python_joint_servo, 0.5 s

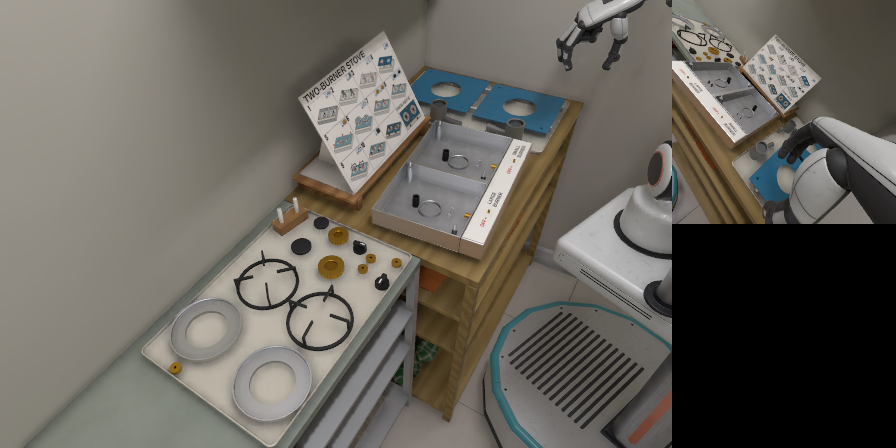R joints 48 5 104 13 87 -126, 462 -249 256, 0 -1 -100, 77 64 -1, 75, tips 22 18 177, 34 113 178, 9 115 178, -14 57 94, -30 56 85. Torso joints 494. Base. Camera -181 983 942, 61 -36 -71, -58 -81 -8
arm.servo_j([0.836, 0.081, 1.816, 0.221, 1.527, -2.191])
arm.gripper.move(0.075)
arm.move_thumb(0.022, 0.018, 0.177)
arm.move_index(0.034, 0.113, 0.178)
arm.move_middle(0.009, 0.115, 0.178)
arm.move_ring(-0.014, 0.057, 0.094)
arm.move_little(-0.030, 0.056, 0.085)
torso.move(0.494)
base.move(0.000, 0.000, 0.000)

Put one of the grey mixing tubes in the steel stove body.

arm.servo_j([0.633, 0.338, 1.685, 0.122, 1.661, -2.597])
arm.gripper.move(0.057)
arm.move_thumb(0.022, 0.032, 0.176)
arm.move_index(0.034, 0.104, 0.177)
arm.move_middle(0.009, 0.105, 0.177)
arm.move_ring(-0.014, 0.057, 0.091)
arm.move_little(-0.030, 0.056, 0.082)
